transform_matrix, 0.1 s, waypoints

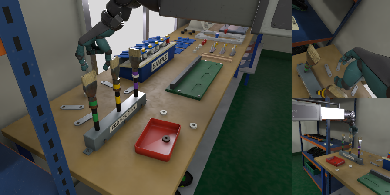R 808 95 223, 0 1 -100, 93 37 0, 49, tips 13 17 120, 23 81 123, 6 81 122, -8 31 78, -18 32 70. Camera 382 533 480, 42 -74 -53, -87 -49 0
matrix: -0.372 0.928 0.000 0.808 0.928 0.372 0.006 0.095 0.005 0.002 -1.000 0.223; gripper: 0.049; thumb: 0.013 0.017 0.120; index: 0.023 0.081 0.123; middle: 0.006 0.081 0.122; ring: -0.008 0.031 0.078; little: -0.018 0.032 0.070

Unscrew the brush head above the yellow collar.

matrix: -0.366 0.931 0.001 0.801 0.931 0.366 0.004 0.101 0.004 0.003 -1.000 0.223; gripper: 0.050; thumb: 0.015 0.017 0.120; middle: 0.006 0.080 0.122; little: -0.018 0.033 0.071
